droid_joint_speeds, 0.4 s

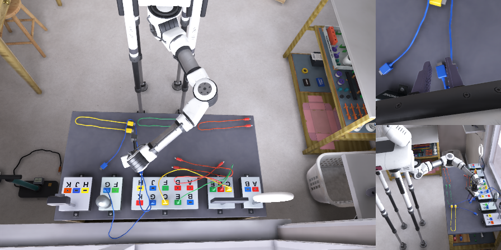R joints -29 91 107 84 -117 -80 -68, 714 -156 838, -38 -16 -91, -32 95 -3, 27. Torso joints 666. Base. Camera 1049 -52 1980, -38 13 -92, 8 99 10

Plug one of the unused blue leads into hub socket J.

[0.02, -0.16, 0.07, -0.18, -0.12, 0.06, -0.16, 0.76, 0.010, 0.000, 0.000, 0.000]
